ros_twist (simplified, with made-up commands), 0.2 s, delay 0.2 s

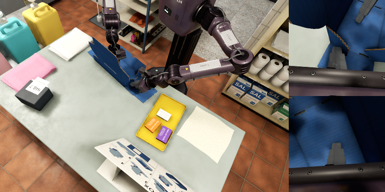R 527 11 877, 8 38 -92, 98 -20 1, 0. L 530 160 901, 33 -67 -67, -89 -45 0, 0. Base. Camera 915 623 1749, -39 -36 -85, -78 62 9

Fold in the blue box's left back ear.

right_twist: {linear: {x: 0.000, y: 0.000, z: 0.000}, angular: {x: 0.00, y: 0.00, z: 0.00}}
right_gripper: {position: 0.000}
left_twist: {linear: {x: 0.065, y: -0.110, z: 0.002}, angular: {x: 0.00, y: 0.00, z: 0.00}}
left_gripper: {position: 0.000}
cmd_vel: {linear: {x: 0.000, y: 0.000}, angular: {z: 0.00}}
